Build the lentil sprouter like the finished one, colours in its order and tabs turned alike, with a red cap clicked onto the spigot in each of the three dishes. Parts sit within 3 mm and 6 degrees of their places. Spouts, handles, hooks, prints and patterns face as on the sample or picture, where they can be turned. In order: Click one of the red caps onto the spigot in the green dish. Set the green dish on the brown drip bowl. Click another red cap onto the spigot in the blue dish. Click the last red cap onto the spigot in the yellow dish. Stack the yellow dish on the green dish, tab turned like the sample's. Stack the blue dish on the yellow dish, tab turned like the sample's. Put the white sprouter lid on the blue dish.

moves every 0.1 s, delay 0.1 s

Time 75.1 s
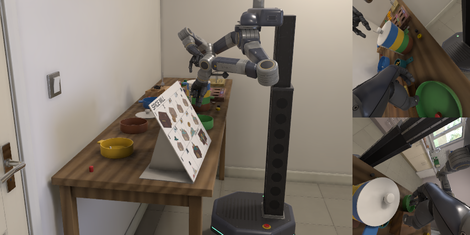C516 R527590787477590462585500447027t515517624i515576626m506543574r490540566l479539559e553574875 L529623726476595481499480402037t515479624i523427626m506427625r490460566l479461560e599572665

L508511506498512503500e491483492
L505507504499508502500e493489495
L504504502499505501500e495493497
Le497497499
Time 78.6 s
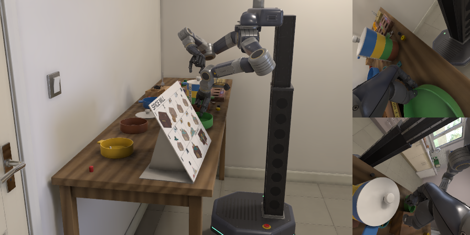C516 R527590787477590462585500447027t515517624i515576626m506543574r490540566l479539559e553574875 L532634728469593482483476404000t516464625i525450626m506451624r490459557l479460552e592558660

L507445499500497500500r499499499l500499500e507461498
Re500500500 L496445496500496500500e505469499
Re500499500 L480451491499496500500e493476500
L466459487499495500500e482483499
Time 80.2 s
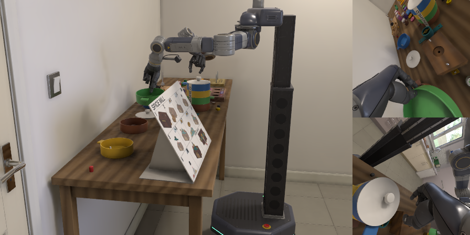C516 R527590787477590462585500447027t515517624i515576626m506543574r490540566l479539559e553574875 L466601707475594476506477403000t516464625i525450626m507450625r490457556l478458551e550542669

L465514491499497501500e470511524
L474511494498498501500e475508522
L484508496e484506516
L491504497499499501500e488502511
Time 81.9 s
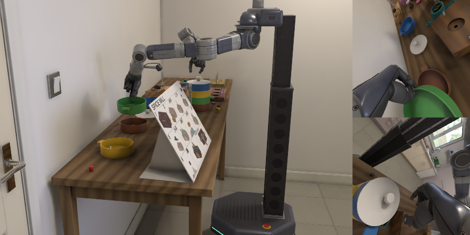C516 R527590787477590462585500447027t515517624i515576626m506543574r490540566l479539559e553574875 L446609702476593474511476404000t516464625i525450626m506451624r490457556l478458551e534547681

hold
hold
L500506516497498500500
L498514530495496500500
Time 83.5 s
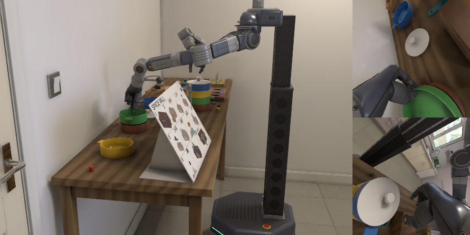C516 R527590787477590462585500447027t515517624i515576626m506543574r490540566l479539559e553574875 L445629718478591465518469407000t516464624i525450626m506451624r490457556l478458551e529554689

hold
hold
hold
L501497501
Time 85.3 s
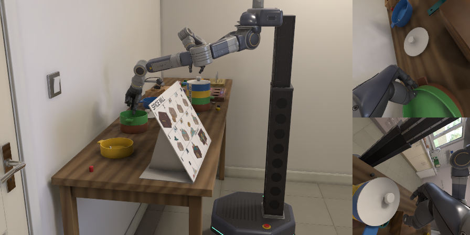C516 R527590787477590462585500447027t515517624i515576626m506543574r490540566l479539559e553574875 L445630718479591464519468407000t516464624i525451626m506451624r490457556l478458551e529555689

R477500525499523501500 Lt500501500m500498500
R472502531499528501500 Lt500502500i500497501m500497500
R468505534500530500500e522505519 Lt501503499i501494501m500495500
R466508534500531500500e520504516 L501497501t500507499i500488500m500490500r500501502l500501501
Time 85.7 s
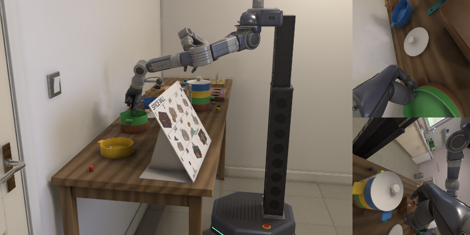C516 R517590797465589471564500423027t515517624i515576626m506543574r490540566l479539559e560577882 L445630719479591464519468407003t516467625i525451625m506449624r490457556l478458551e529555689

R465512534500532501500e520507512 L501488500t500515500i500482499m500482501r500500504l501502505
R465515534500531501500 L501477500t499521501i501475499m500479502r500501504l500501503
R465517533500531501500 L501469500t499524500i500474500m500477502l501502503e499483497
R465519533501532501500 L502468501t500523501i499472500m500474501r500503504l501502503e500482497
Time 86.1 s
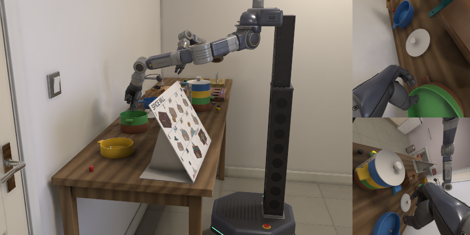C516 R501596813456589490521499402027t515517624i515576626m506543574r490540566l479539559e569580887 L445625719479591464520467407035t516481625i525432626m507431625r490457560l478460555e529552688

R465522533501532501500 L502473501t500521499i498476500m500471500r500502504e499485499
R465525533500531501500 L501480500t500515498i499483499m500478499r500501504
R465527532500531501500 L501489500i500491499l500500501
R465529531501531501500 Lt500504499i500495499r500500502l500500501
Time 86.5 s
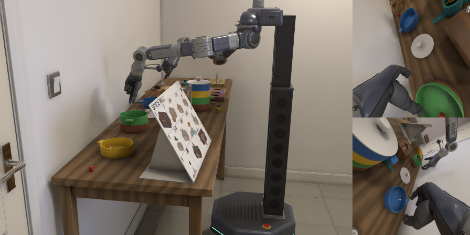C516 R485605829456589512472500404027t515517624i515576626m506543574r490540566l479539559e573584887 L445613719479591464520467407095t515508624i524399626m507398626r490460564l479462558e529545687

R466531530501531501500
R468532529501532501500 Ll500499501
R469532527501531501500
R471532524501529501500e482503481
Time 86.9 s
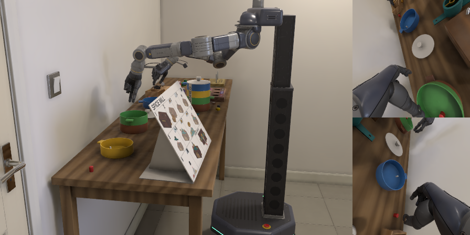C516 R469619844467589532431500428027t515517624i515576626m506543574r490540566l479539559e571588881 L445613719479591464520467407096t515512623i524395625m507394625r490460566l478462559e529545686

R477528520501525501500
R482522516501520501500
R488516510500514501500
R494509505500509500500
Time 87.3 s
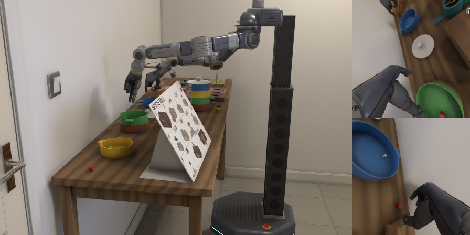C516 R459632854481588543409500459027t515517624i515576626m506543574r490540566l479539559e564589873 L445613719479591464519467407096t515512623i524395625m507394625r490460566l478461559e530545686

R498504502501504500500
hold
hold
hold
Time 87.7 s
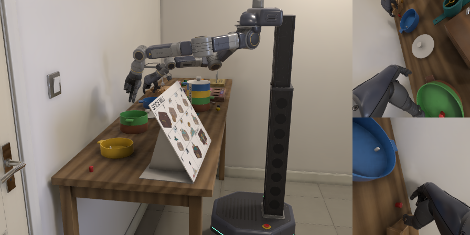C516 R457634855485588545406500467027t515517624i515576626m506543574r490540566l479539559e562589871 L445613719479591464519467407096t515512623i524395625m507394625r490460566l478461559e530545686

hold
R501509500t500504500i500495500
R500519500499500500500
R500522500t500504500i500495500
R501518500t500503500i500494500
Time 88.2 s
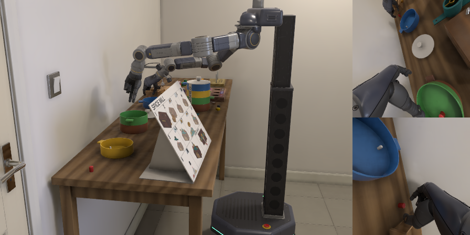C516 R457639855485588544406500467023t515520624i515573626m506543574r490540566l479539559e562590870 L445613719479591464519467407096t515512623i524395625m507394625r490460566l478461559e530545686

R502510501t500503500i500494500
Rt500503501i500494500
Rt500503501i500494500
Rt500504500i500494500
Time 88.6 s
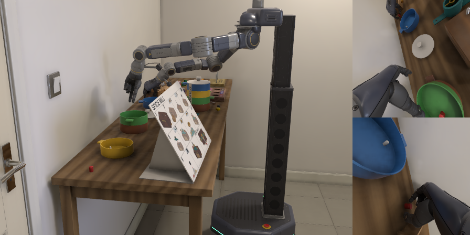C516 R457644855485588544406500467016t515524624i515566626m506543574r490540566l479539559e563591868 L445613719479591464519467407096t515512623i524395625m507394625r490460566l478461559e530545686

R501500500t500506500i501494500
Rt500506500i501494500
Rt500505500i501494500
Rt499506500i500494500
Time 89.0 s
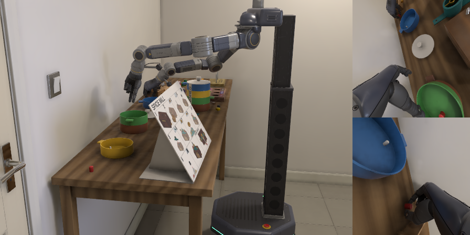C516 R457644855485588544406500467007t515529625i516559626m506543574r490540566l479539559e563591868 L445613719479591464519467407096t515512623i524395625m507394625r490460566l478461559e530545686

Rt500502499i500496499
Rt501506498i501493497l500500499
Rt502511497i502490496m500500497r500500497l501500497
Rt501512496i502490496
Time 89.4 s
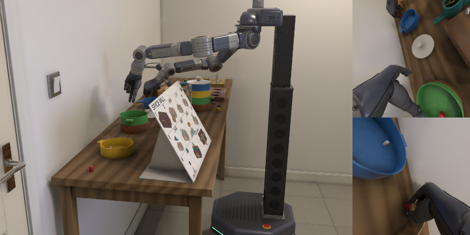C516 R457644855485588544406500467004t515531625i516556626m506543574r490540566l478539559e563591868 L445613719479591464519467407096t515512623i524395625m507394625r490460566l478461559e530545686

Rt501512497m500500497r500500497l501501497
Ri501490497m500500497r500500497l501501497
R501496500t501511497i501489496m500500497
R501482499500498500500i502488496m500500497r500500497l500500498
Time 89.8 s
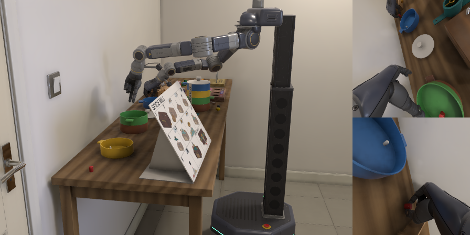C516 R457644855485588544406500467002t515533624i516556626m506543569r490540561l479540555e562591868 L445613719479591464519467407096t515512623i524395625m507394625r490460566l478461559e530545686

R502467495500495500500t501511497m500500497r500500497l500500498
R503459480500486500500m500500497l500500498e497488512
R505459464500477500500m500500497r499501498l500501498e494486512
R505470452500471500500e492487506
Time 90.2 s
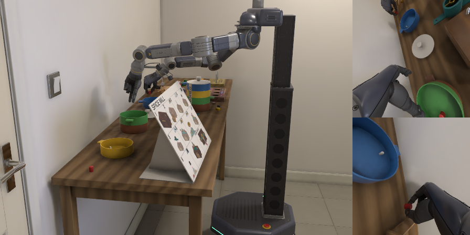C516 R457632851480588542410500457002t515533624i517555626m506544566r491540558l479540553e562588872 L445613719479591464519467407096t515512623i524395625m507394625r490460566l478461559e530545686

R505485444500468500500m500501498r500501498
R505498444499467500500
R504506448499467500500t502512497m500501498r500501499l500501499
R503512458499471500500
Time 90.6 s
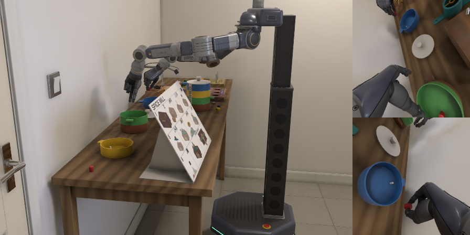C516 R458624827463588529439500421002t515533624i517555626m506545564r490541557l479541551e559584872 L445613719479591464520467407096t515512623i524395625m507394625r490460566l478461559e529545686

R503514469500476501500
R503512480500482501500
R503509489499488500500
R502504496499494500500
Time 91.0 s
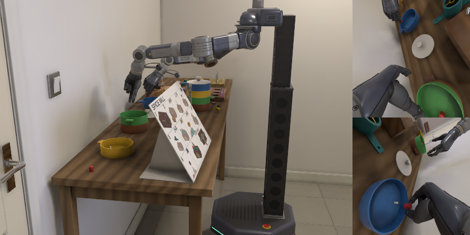C516 R458630812455588513472500404002t515533625i517555626m506545562r490542556l478542551e554584867 L445613719479591464519467407096t515512623i524395625m507394625r490460566l478461559e530545686

hold
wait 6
R502499501
hold
hold
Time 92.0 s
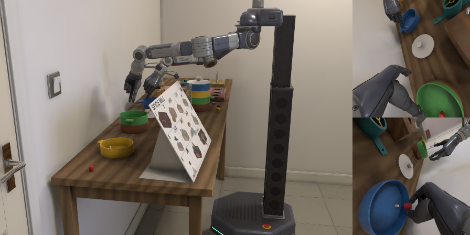C516 R458631811454588510478499403002t515533625i517555626m506545562r490542556l478542551e554584866 L445613719479591464519467407096t515512623i524395625m507394625r490460566l478461559e530545686

hold
R501509502497500500500
R500518503494500500500
R501518502495500500500
R501512501
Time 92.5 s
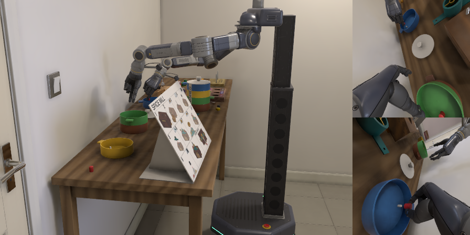C516 R458636811454589505478494403002t515533625i517555626m506545562r490542556l478542551e556587864 L445613719479591464519467407096t515512623i524395625m507394625r490460566l478461559e530545686

R502509501t503512496r500501500
R502507501
R502508501
R502510500e498499498
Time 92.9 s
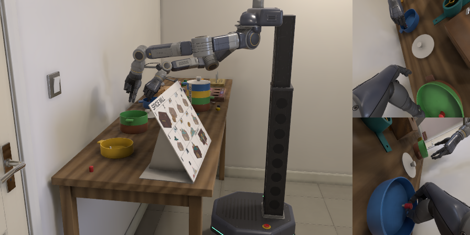C516 R458639811454589505478493403002t515533624i517555626m506545562r490543556l478542551e556588863 L445613719479591464520468407096t515512623i524395625m507394625r490460566l478461559e530545686

R502510500
hold
hold
R502494501500500500500
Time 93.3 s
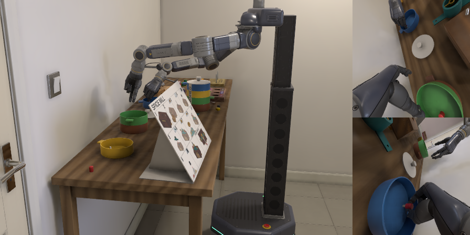C516 R458640811453588504477493403002t514533624i517555626m506545562r490543556l478542551e556587864 L446613719479591464520468407096t515512623i524395625m507394625r490460566l478461559e529545687

R502481501
R501476501
R502479501
R503488501
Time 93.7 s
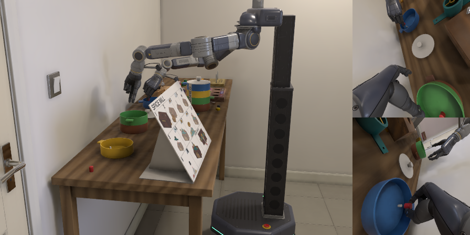C516 R458634811453588504477493403002t516533624i517555626m506545562r490543556l478542551e556586866 L445613719479591464519467407096t515512623i524395625m507394625r490460566l478461559e529545687

hold
L501499501
hold
R501499500
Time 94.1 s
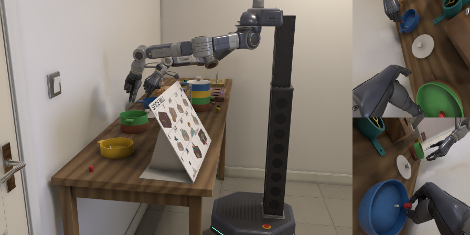C516 R458631811453588505477493403002t516533624i517555626m506545562r490543556l478542551e556585867 L445613718479591464520467407096t515512623i524395625m507394625r490460566l478461559e530545686

hold
hold
hold
R501510500500500502500
R501520499500500504500
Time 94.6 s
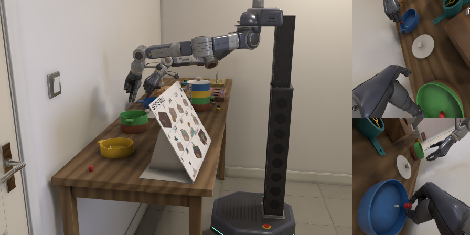C516 R458631811453588504477493403002t516533624i517555626m506545562r490543556l478542551e556585867 L445613719479591464519467407096t515512623i524395625m507394625r490460566l478461559e529545686

R501519500500500504500
R501512500
R502508500
R502507500
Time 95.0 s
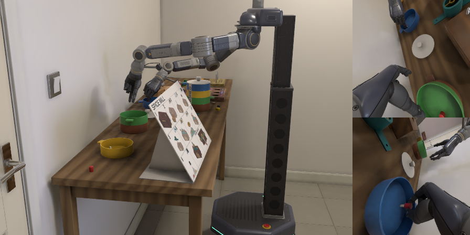C516 R458638811449586505478492403002t516533624i517555626m506545562r490543556l478542551e558589864 L445613719479591464519467407096t515512623i524395625m507394625r490460566l478461559e529545686

R502507501
R501507501
R501504501
hold
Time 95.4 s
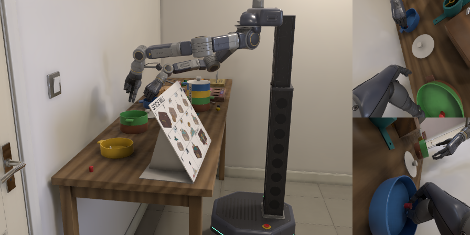C516 R457642811449586505478492403002t516533624i517555626m506545562r490543556l478542551e558590863 L445613719479591464519467407096t515512623i524395625m507394625r490460566l478461559e529545686

hold
R502499500504500499500t501506499i501494498
R503498500508500498500t501500500i500499500e491489502
Rt500498500i500501500
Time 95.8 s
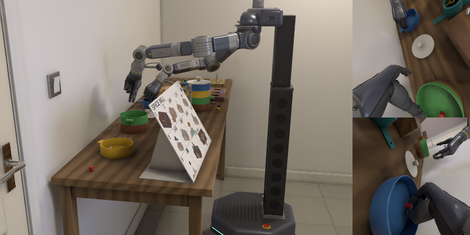C516 R458642811450586507478495403002t516533624i517556626m506545562r490543556l478542551e557589863 L445613719479591464520467407096t515512623i524395625m507394625r490460566l478461559e529545686

R503497501t500498500i500502500
R503493501t500497500i500504500
R503489501t500495500i499509500m500500502r500499502l500499501
R502487501i499507499m500497504r500498504l500498505
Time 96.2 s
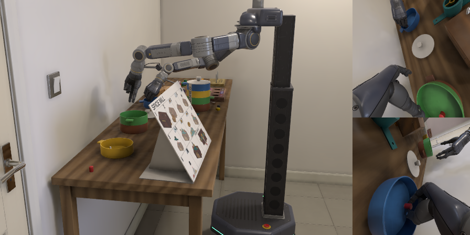C516 R458641811451586511478499403007t516530624i517558626m506545562r490543556l478542551e556587864 L445613719479591464519467407096t515512623i524395625m507394625r490460566l478461559e529545686

R501488501t499500500m500500506r500499503l500499504
R501492500i499501500m500498506r500499506l501498504
Rm500500507r500499505l501499504
Rm500500505r500499505l501499504
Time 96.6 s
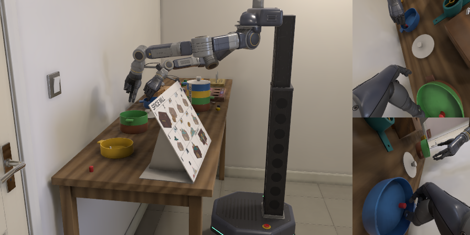C516 R458636811451586511478499403012t515528624i516566625m506543568r490541561l478540555e556586866 L445613719479591464519467407096t515512623i524395625m507394625r490460566l478461559e529545686

hold
Rt500504500i500495500m500501502l500500502
Rt500505500i501494500
Rt500505500i501493500
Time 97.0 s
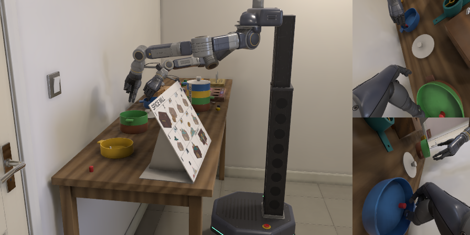C516 R459636811451586511478499403010t515529624i515565626m506543573r490540566l479539559e556586866 L445613719479591464519467407096t515512623i524395625m507394625r490460566l478461559e529545686

R501500501t500505500i501493500
Rt500504500i501494500
Rt500505500i501493500
Rt500505500
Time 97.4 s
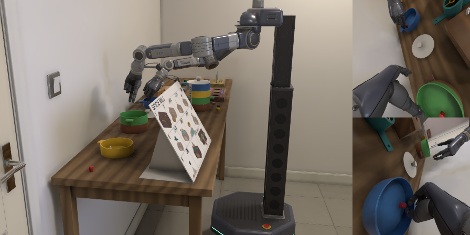C516 R458636811451586511478499403000t515536625i517555626m506544574r490540566l479539560e556586866 L445613719479591464519467407096t515512623i524395625m507394625r490460566l478461559e529545686

Rt500505500i500496499
Rt500505500
Rt500504498i500495498l500500499
Rt500505498i501494498m500500497r500501498l500501498
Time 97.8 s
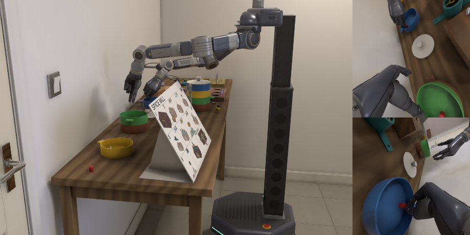C516 R458636811451586511478499403000t515540625i517552626m506544574r490540566l479539560e556586866 L445613719479591464519467407096t515512623i524395625m507394625r490460566l478461559e529545686

R502500500r500500497l501500497
Rm500500497r500500497l501500497
R502502501m500500497r500500497l500500498
R501503501m500500497
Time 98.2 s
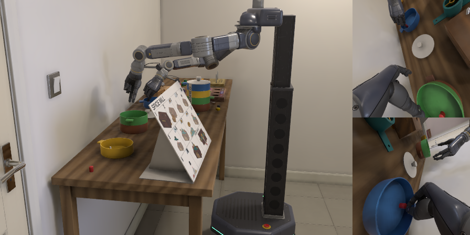C516 R459637811451586511478499403000t515540624i517551625m506544571r490540563l479539557e556587866 L445613719479591464519467407096t515512623i524395625m507394625r490460566l478461559e529545686

R501504501r499501499l500501499
R501505501t501509497i501491497r499501499
R502507501501500500500t501512496i502488496m500500497r500501498l501501498
R502509501r500501497
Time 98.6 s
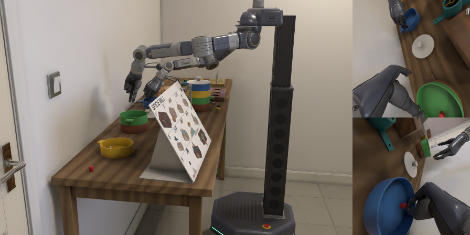C516 R458638811450586511478499403000t514540624i517551625m507544568r490541561l479540555e556587865 L445613719479591464520468407096t515512623i524395625m507394625r490460566l478461559e529545687

R502511501t502512496m500500497l500501498
R502513502t502510497i501493497m500501498r500501498l500500498
R502515502t502508498i501495498m500501500l500500499
R502517503t501506499i500498500m500500503r500500502l500499501
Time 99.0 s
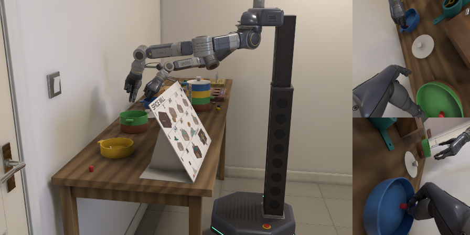C516 R458638810449586511478499403000t514539625i517549625m507544565r490542558l478541553e556587864 L446613719479591464520468407096t515512623i524395625m507394625r490460566l478461559e529545687

R502519503t502506499i500499500m500499505r500499504l500499503
R502522503t502505499i500501500m500499505r500499505l501499504
R503524503t503516495i502489496m500500501r500500501l501500501
R499501501500500500500t502508498i500497499m500500498r500500498l500501499 L498501501
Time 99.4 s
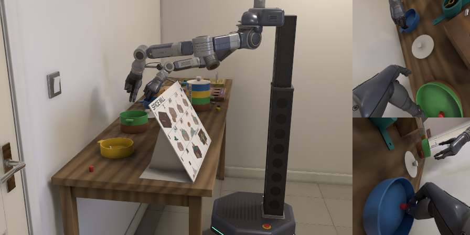C516 R458638810449585511478499403000t513539625i517549625m507544569r490541561l478540555e556587864 L446612719479591464520468407096t515512623i524395625m507394625r490460566l478461559e529545687

Rt502504499i500502500m499500500r500499500l500500501
Rt502505499i500501500m500500503r500499503
R502501501t503515495i503486494m500500503
Rm500500498r500501498l500501498
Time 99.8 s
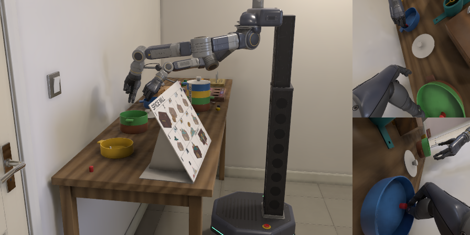C516 R457639810449585511478499403000t513539625i517550625m506544570r490540562l479540556e556588864 L444614719479591464519467407096t515512623i524395625m507394625r490460566l478461559e529546687

Rr500500497
Rt503515495m500500497r500500497l501501498
R501496501t504500501i495508503m500500497r500500497l500501498
R501492501t504500501m501500500r500501500l500499500
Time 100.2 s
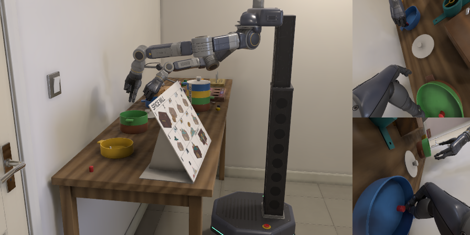C516 R458639810449585511478499403000t511543624i522542622m506544568r490541560l479541555e557588864 L445613718479591464520467407096t515512623i524395625m507394625r490460566l478461559e529545686

R501491501t503500500i496508502m500500503r500500503l500499503
R501492500m500500505r500499505l501498504
R501494500t505500500m500500505r500499504l501499504
Rr500500503
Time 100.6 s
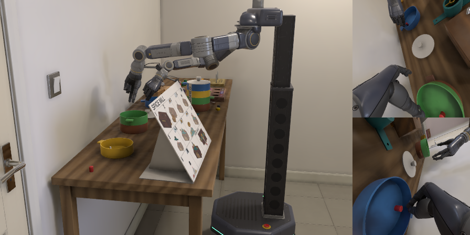C516 R457636810449585511478499403000t509542624i518547624m506544570r491541562l479540557e556587865 L445613719479591464519467407096t515512623i524395625m507394625r490460566l478461559e529545686

Rt505500500m500500502
Ri500506502l500500501
Rm500500501
Rt504500500
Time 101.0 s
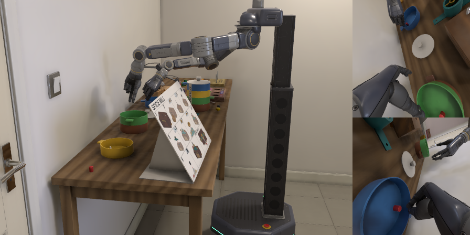C516 R457635810449585511478499403000t509541624i518547624m506544573r491541565l479539559e556587865 L445613719479591464519467407096t515512623i524395625m507394625r490460566l478461559e529545686

Rt504501500i500503501
Rt503505499i501497499m500500499r500500499l500500499
R502492502500501499500t503501500i501500500 L502493501
R503478504499504499500t502480504i500521504 L502480502
